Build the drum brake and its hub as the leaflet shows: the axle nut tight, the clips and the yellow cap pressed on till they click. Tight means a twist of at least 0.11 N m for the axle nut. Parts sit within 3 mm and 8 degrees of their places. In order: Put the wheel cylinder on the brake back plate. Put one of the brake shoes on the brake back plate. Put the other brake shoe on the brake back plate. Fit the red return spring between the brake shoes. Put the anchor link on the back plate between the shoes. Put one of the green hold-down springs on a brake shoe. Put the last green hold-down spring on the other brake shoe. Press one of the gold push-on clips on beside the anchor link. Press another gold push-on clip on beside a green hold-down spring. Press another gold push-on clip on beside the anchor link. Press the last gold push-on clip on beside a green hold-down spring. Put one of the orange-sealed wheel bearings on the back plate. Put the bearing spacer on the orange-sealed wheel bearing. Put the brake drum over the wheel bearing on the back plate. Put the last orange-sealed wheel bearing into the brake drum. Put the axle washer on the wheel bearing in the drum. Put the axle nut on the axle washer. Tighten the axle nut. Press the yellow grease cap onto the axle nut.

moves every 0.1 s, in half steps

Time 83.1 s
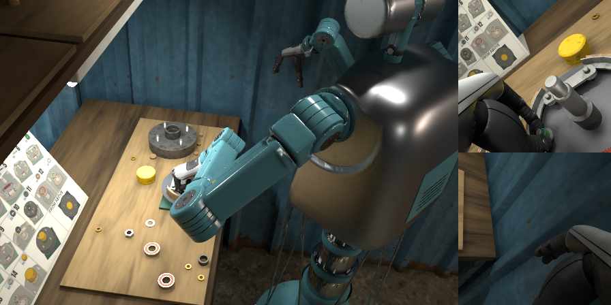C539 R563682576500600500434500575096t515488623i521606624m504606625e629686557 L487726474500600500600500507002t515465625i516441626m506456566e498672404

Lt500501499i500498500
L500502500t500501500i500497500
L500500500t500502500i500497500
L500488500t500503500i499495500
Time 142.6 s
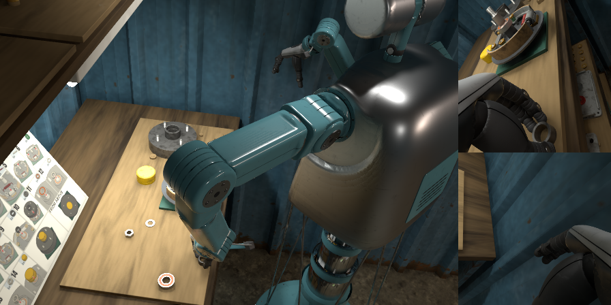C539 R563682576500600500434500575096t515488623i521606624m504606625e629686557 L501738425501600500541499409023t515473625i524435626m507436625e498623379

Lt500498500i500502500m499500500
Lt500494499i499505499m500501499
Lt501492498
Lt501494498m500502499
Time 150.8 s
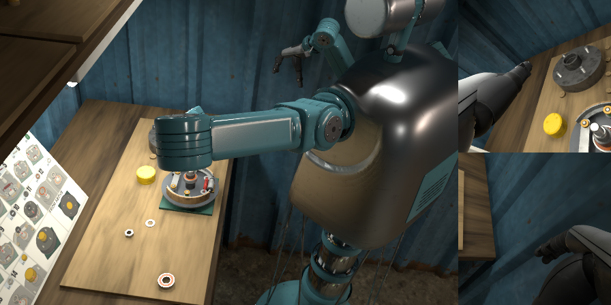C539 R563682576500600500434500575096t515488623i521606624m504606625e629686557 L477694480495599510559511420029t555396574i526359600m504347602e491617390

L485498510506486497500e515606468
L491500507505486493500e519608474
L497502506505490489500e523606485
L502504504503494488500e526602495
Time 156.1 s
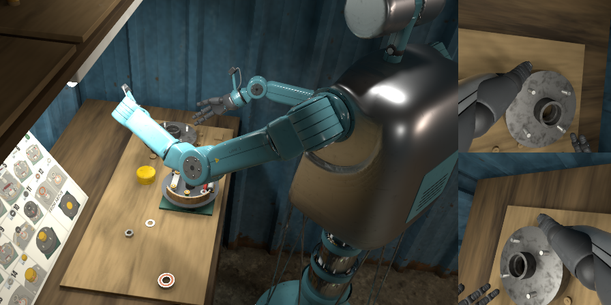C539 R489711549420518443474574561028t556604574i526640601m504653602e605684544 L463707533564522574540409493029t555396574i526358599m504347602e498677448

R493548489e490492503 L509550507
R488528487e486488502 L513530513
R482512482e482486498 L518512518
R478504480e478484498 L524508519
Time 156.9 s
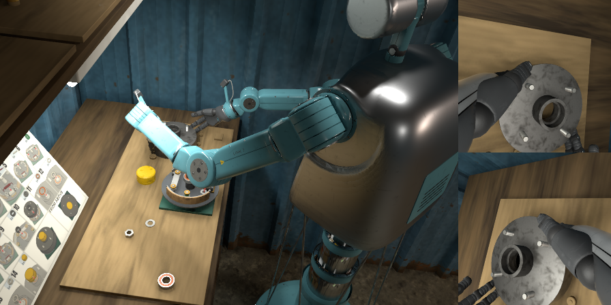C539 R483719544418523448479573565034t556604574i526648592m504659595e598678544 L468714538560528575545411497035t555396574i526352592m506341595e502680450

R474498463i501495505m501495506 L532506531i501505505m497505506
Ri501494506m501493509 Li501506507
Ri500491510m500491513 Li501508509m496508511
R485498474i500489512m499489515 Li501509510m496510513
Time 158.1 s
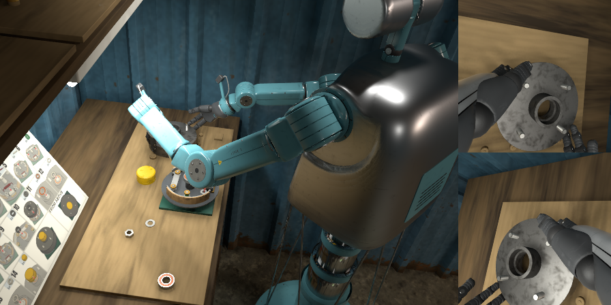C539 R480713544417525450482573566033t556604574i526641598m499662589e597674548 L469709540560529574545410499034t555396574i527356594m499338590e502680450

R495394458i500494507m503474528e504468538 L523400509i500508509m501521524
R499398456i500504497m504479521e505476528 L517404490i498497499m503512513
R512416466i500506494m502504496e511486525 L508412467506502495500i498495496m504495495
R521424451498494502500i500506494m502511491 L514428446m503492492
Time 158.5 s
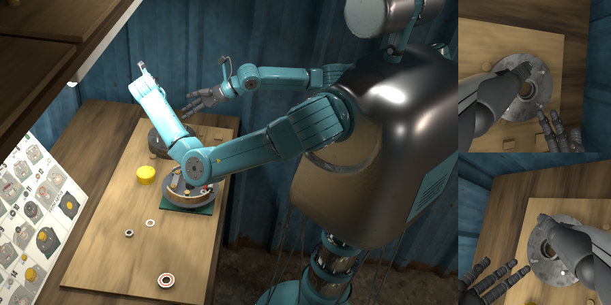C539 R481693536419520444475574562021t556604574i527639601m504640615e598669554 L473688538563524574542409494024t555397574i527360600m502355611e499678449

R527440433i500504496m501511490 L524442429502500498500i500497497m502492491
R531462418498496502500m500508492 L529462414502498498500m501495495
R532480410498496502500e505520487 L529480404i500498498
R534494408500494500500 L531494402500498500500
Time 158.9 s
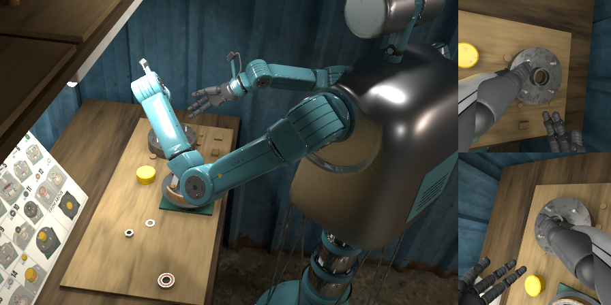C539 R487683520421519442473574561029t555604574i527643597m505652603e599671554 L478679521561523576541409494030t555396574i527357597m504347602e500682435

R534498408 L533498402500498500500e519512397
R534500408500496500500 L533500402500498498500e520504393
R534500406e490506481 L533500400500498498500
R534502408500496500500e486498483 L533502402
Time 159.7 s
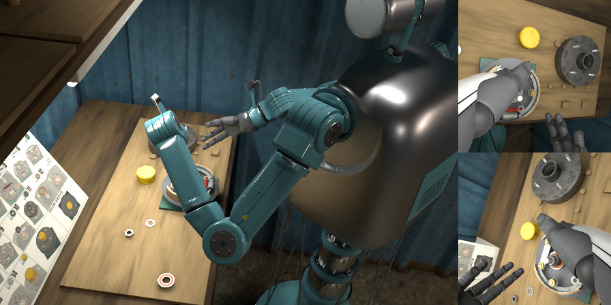C539 R501685483423519438470574560029t555604574i527643597m504653602e597678542 L491681483558523578541409496030t555396574i527357597m505347602e515684396

R506548485e515522488 L504548481
R504552498e517520494 L501552492
R502546502e516516496 L500548496
R502536502e512512499 L498536498
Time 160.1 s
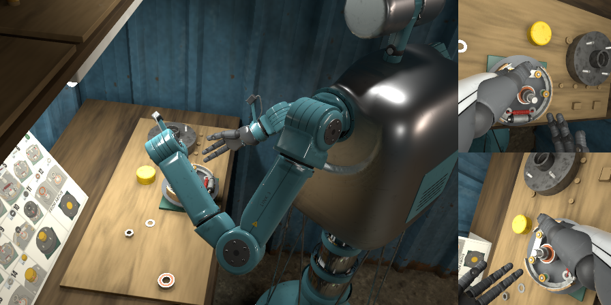C539 R502695481424519438470574560029t555604574i527643597m504653602e600682540 L491691480559523578541409496030t555396574i527357597m505347602e522687394

R502528502e510508499 L498528498
R500516502 L500516500
R500506502 L500506500
hold
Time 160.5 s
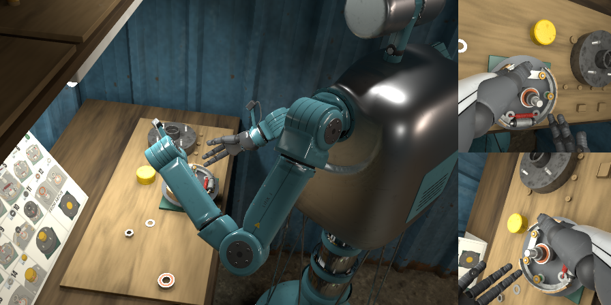C539 R502699481424519438470574560029t555604574i527643597m504653602e601683540 L491695480559523578541409496030t555396574i527357597m505347602e524688394

hold
R496500517498502498500 L492502515
R490502537498504498500 L480504532500502500500
R484504568498506496500e513498523 L466506554500506502500
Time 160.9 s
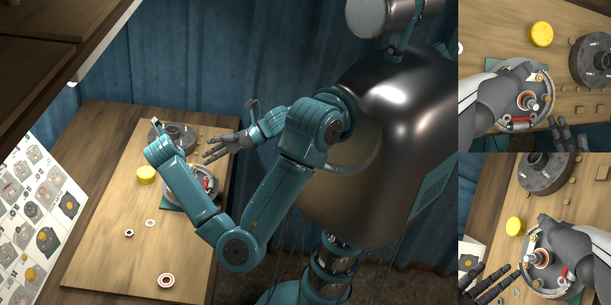C539 R501699485423519439471575560029t555604574i527643597m504653602e602683541 L489696483559523577541409495030t555396574i527357597m505347602e521688397

R478504591495508494500e522508516 L458508571500510502500
R476508605495510494500e522508514 L451510582500510502500
R476508607495510494500 L447512586500510502500
R474508610493512493500 L446512589500510502500
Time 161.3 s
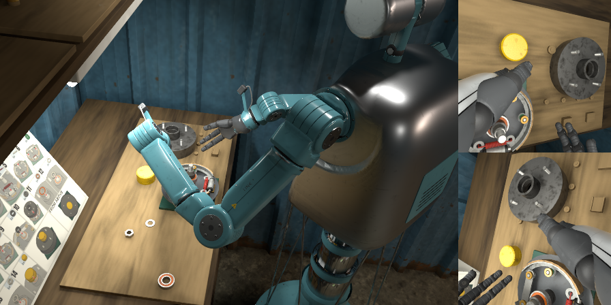C539 R496701506420520443478578559029t555604574i527643597m504653602e606683546 L479698499565523572541409492030t555396574i527357597m505347602e508686412

R474506610493512495500 L444512591500510502500
R474508610493512495500e498472534 L444512591500510502500
R474508610493512495500e494468533 L446512589502508502500
R476506607493512495500e489468525 L449512586502508502500
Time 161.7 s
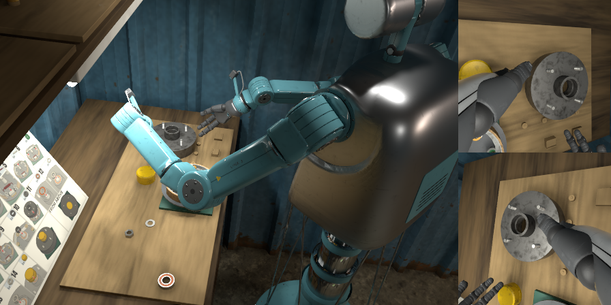C539 R490703530416521449486582556029t555604574i527643597m504653602e605677553 L468700518571523567541409488030t555396574i527357597m505347602e498679434

R477506599496510496500e488470519 L453512580502508502500
R482504576498508498500e488472517 L463508563500506502500
R488502552498506498500e489478513 L477506543500504502500
R495502525 L488502521
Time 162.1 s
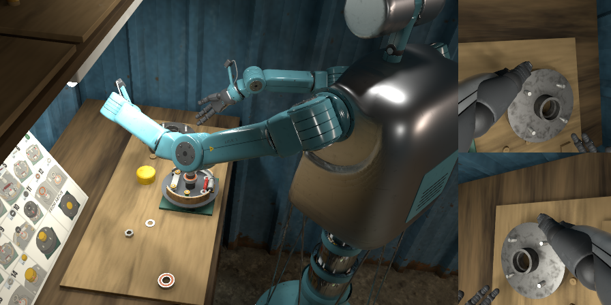C539 R486703547414521454491584554029t555604574i527643597m504653602e602672556 L460702532574522563540410484030t555396574i527357597m505347602e493668453

hold
L500500502
hold
R500500500
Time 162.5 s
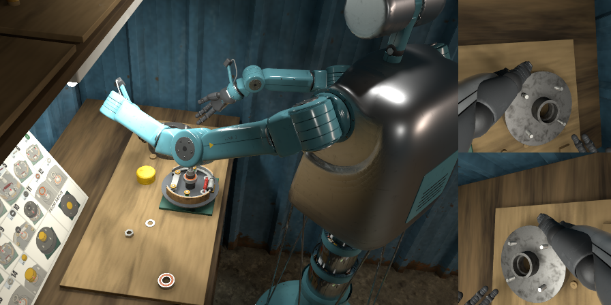C539 R486704548414521454492584554029t555604574i527643597m504653602e602671556 L460702532574523563541410484030t555396574i527357597m505347602e493667454

hold
R500506498 L500508500
R498518498 L502520500
R496538496 L504536502
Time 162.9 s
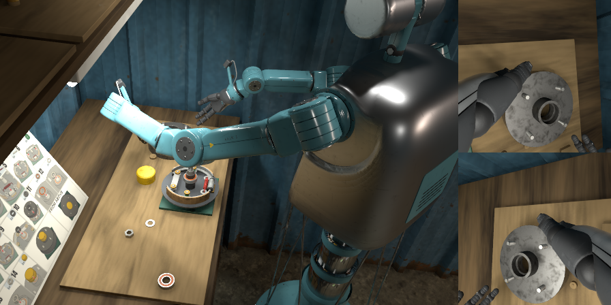C539 R486705548414521454492584554029t555604574i527643597m504653602e602672556 L460704533574523563541410484030t555396574i527357597m505347602e493667454

R493554493 L506554503
R491554491 L509554505
R489536489 L513536509
R484518486 L517518512
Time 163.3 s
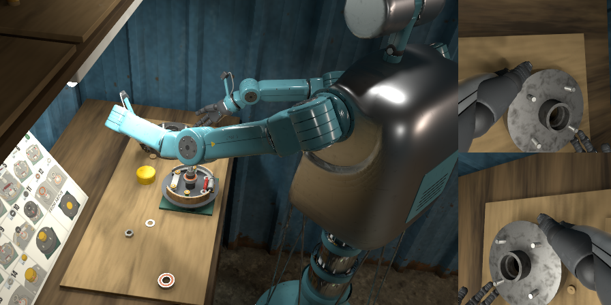C539 R484715546414521454491584554029t555604574i527643597m504653602e599674551 L462714534574522563540410484030t555396574i527357597m505347602e495668457

R480508484e474486485 L520506516
R476500483e470478487 L524500517
R469496475e468476485 L531500521i500501501m500501502
R467496472m501497504e468478481 L533500522i500501502m500504505
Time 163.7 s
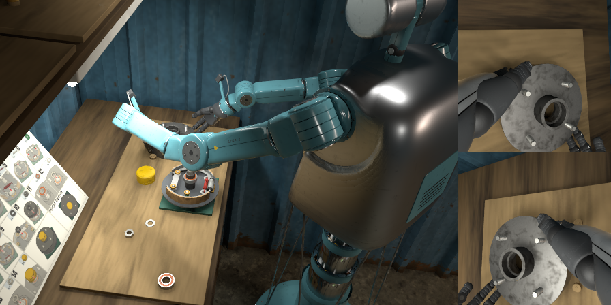C539 R481716544413524456495583555034t555604574i527648591m504659595e594670548 L465714536573525564543411486034t555396574i527353592m504341595e497672455

R466494470i500497504m501496506e469482479 L533500524i500504505m500507508
R471494471m501494509e480490480 L531502523i500506508m500509511
Ri500493509m502491512e490498487 Lm501508511
Ri500491513m503489515 L524500515i500509512m501509512
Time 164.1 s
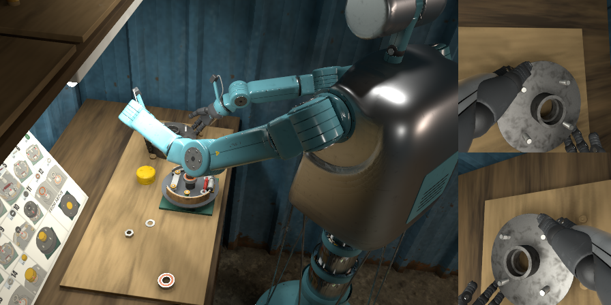C539 R478717543413528459500582557038t555604574i527652585m502663588e589667546 L467714538571528565546412489038t555396574i527350587m504338590e498675454

Ri500489515m503487517 Li500510513m501510514
Ri501488516m504487517 Li500511514m501512516
Ri501488516m504485519 Li500512516m501514517
Ri501487517m504484519 Li500513517m501515518
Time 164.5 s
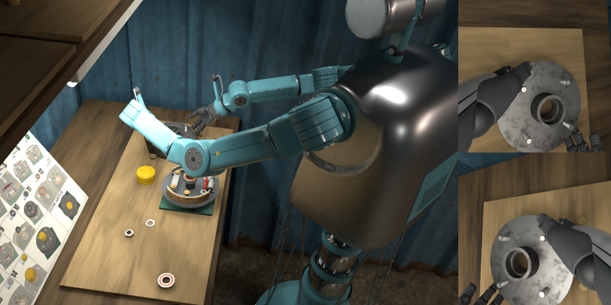C539 R478717543413529460501582557037t555604574i527650587m503662590e589667546 L467714538570529565546412489037t555396574i527350588m504339591e498675454

Ri501486517m504483520 Li500513516m501516519
Ri500483519m505482521 Li500514516m501517519
Ri500482519m505481521 L526500517i499514516m501517519
Ri500482519m505481521 Li499515516m501518520
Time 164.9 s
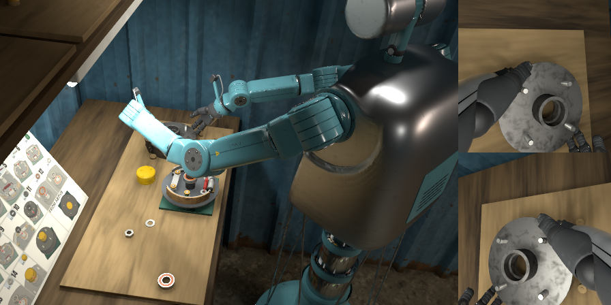C539 R478717544413530461502582558034t555604574i527648592m503659594e589667546 L467715537570530565547412490035t555396574i527352591m504341594e498675453

Rm505481521 Li499515516m501519520
Ri500482518m506480521 Li499516516m501519520
Ri500481518m506478522 Li499517517m501520521
Ri500480518m506477523 Li499518517m501521521
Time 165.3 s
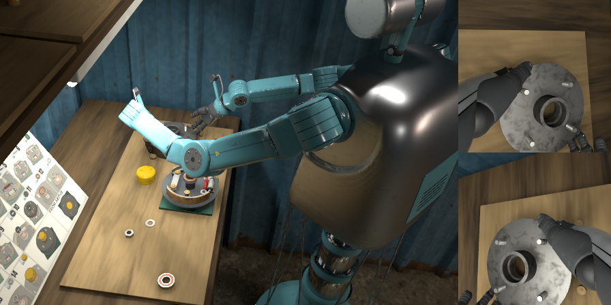C539 R478718545413531462503581558033t555604574i528646594m504657597e589666546 L466715537569530565547412490034t555396574i527354593m504342596e498675453

Ri499480518m505476523 Lm501522522
Ri499480518 Li498518517m501524523
Ri498481517m505477521 Lm501525523
Ri498481517m505477521 L532494520512510485500m501526523
R479484458i498481517m505476521 L535492522i498518517m501526523
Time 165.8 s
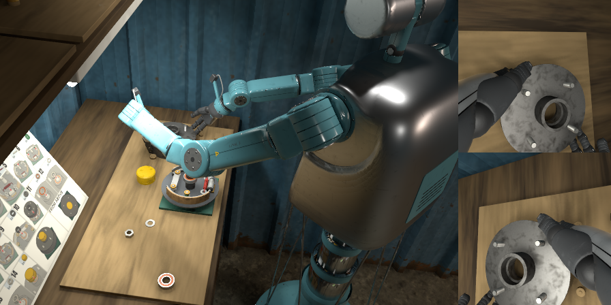C539 R478718546413531462504581558031t555604574i528644596m504655600e589666546 L466715537569531565548413491032t555396574i527355595m504344598e498675453

R477482456 L537490524m502527523
R477474454e498500496 L537484524i499519517m502528523
R477466452i497481516m505476520e498494502 L537476524i499520518m503528524
R479458452e499492506 L537468526i500520518m504529524
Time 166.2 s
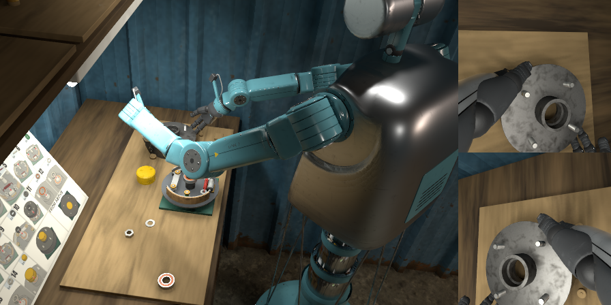C539 R478717546413531462504581558030t555604574i528644597m504655600e589665547 L466714537569532565547412493031t555396574i525356595m502345600e498675452

R478452450m505475521e499492506 L537464526i501520518
R478454448488484519500m504473522e498492502 L537468524m505529524
R478460448i496481517e496494498 L535474526i502520517
R478468448m504472522e495496494 L537480526m506530523
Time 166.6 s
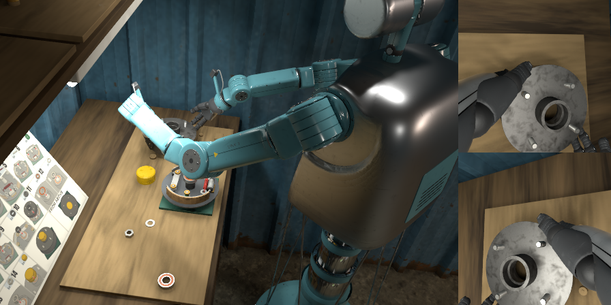C539 R478714546413531462503581558030t555604574i528644597m505655599e590662550 L466711537568532566547412493031t555396574i525356597m502346601e498675452

Rm504472522 Li503519517
Ri496480517m504472523
Lm505529522
Lm505529522
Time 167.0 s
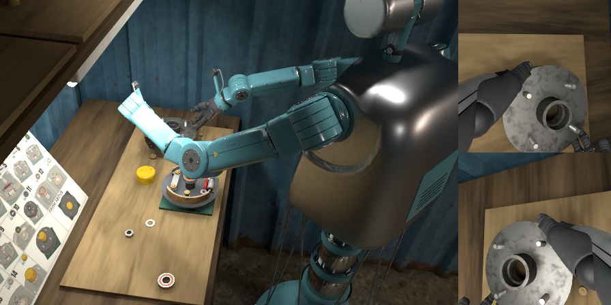C539 R478713546413531462503581558031t555604574i527644596m504655599e590662551 L466710537568532566548412493030t555396574i527357598m504347602e498675452

R478468448i496480517 L537482526i501518515
R478460448m504472523 L537474526m505529522
R476446448m505471524 L537458526
R478428450 L539440526i501517514
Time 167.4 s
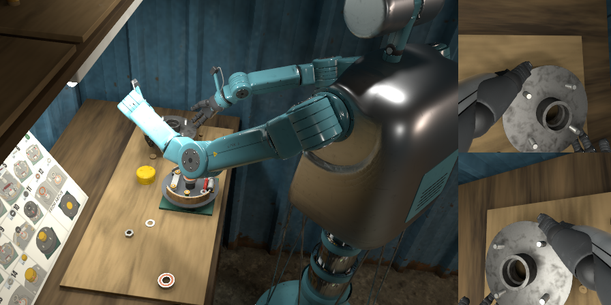C539 R478710546413531462503581558031t555604574i527644596m504655599e590661552 L466707537568532566547412494029t555396574i527358598m504347602e497674451

R480408446i496479517m505470524 L539420522
R481394442m505469525e500472520 L540406514
R486392429488482519500 L542404499i501516514
R492398414m505469524 L546410483
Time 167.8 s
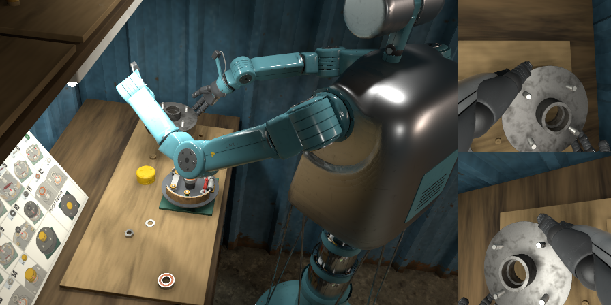C539 R479695544413531462503581558030t555604574i527643597m504654601e592655558 L466692534568532566548412494029t555396574i528358598m505347602e495672448

R498412396488480519500m505469524 L552424464516512484500i500515513
R505428381i496480516m505469524e500530484 L558440447
R510446372e501546474 L561460435516512484500i499515513
R512462370488482519500e497534474 L562476427
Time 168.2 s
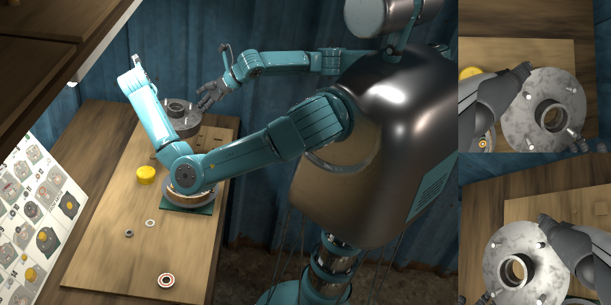C539 R485684529413531460503582558029t555604574i526642598m504653602e592657557 L471680520567532567548413494030t555396574i528358598m506346601e494675436

R514472370488480519500i497480516m505469523e495534470 L562488425516512484500i499514513m502530523e525526417
R516478371i497482516e497556454 L562492425i498514512e524518407
R516478371490482519500e497570440 L562492425516512484500
R514478374490482519500e498568432 L562492423i498513512
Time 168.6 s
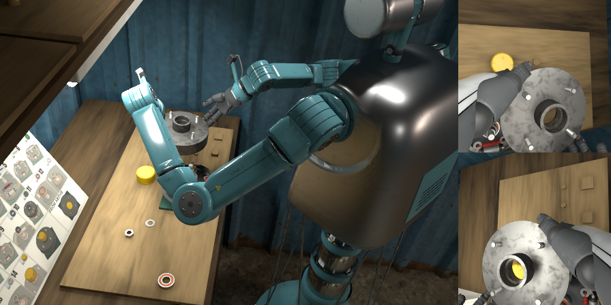C539 R492683509414530458501582558029t555604574i526643598m504653602e591665550 L477680500566532568548413494029t555396574i527358598m505346601e498677414

R514478378i498482515e500562430 L560494425514512484500
R515480380488484519500m506470522e502554429 L558496425514510484500e548510426
R512488392488484519500m506470522e507548435 L555504437m503531524e548504428
R506500409i498483514e512542446 L549516454i499512511
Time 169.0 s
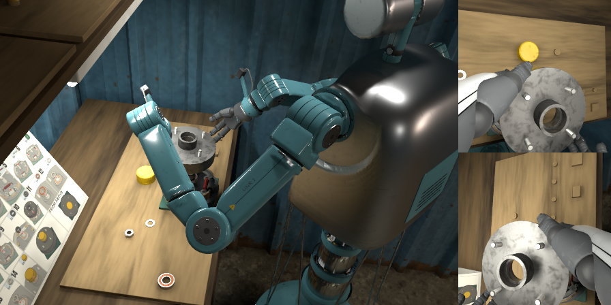C539 R498683490415530456500582557028t555604574i526642599m504652603e591675536 L483680481565531569548412495030t555396574i526357598m504346601e506676396

R498514430e518536464 L544530477
R490526451i499484513e520530480 L536540498m503532524
R486528465i499485513m506471521e521526490 L532542513i500512511
R483524470i499485513 L530540517
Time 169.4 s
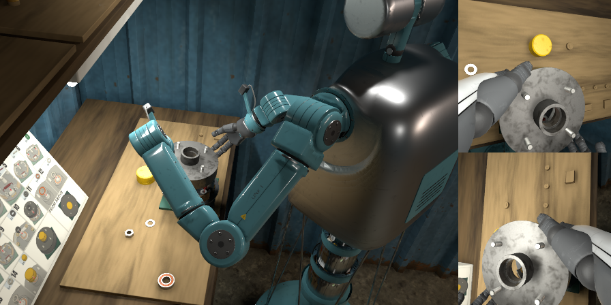C539 R500692484415530456499582557028t555604574i526642599m504653603e594681531 L485689475566531569548412494030t555396574i526357597m504345600e513679392

R483516470m507471521 L530534519515510486500m503533525
R483506470i499486513m506472521 L530526519
R483496470i499486512 L530514519
Li500511511
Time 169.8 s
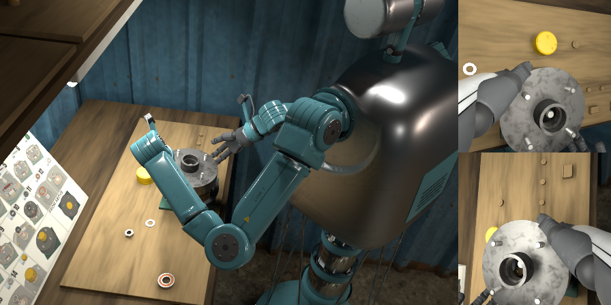C539 R500699484415530456499582557029t555604574i527643598m504653602e596684530 L485695475565531569548412495030t555396574i526357597m504345601e516681392

Rm506471522
hold
Lm504533525
R483476472i498486512 Li500511510
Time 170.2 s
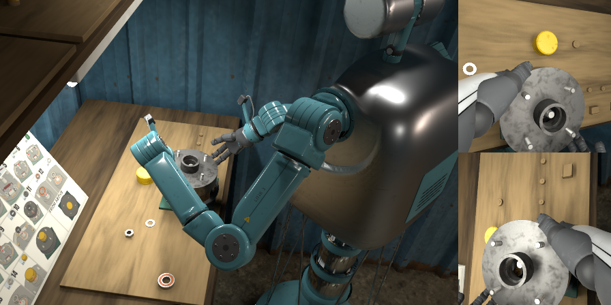C539 R500699484415530456499582557029t555604574i527643598m505653602e596684530 L485695475565531569548412495030t555396574i527357597m504345600e516681392

Ri498487512
R483476472490486517500
R481478472m506472522 L531498521514510484500
R481480476488486515500 L529500525514510482500
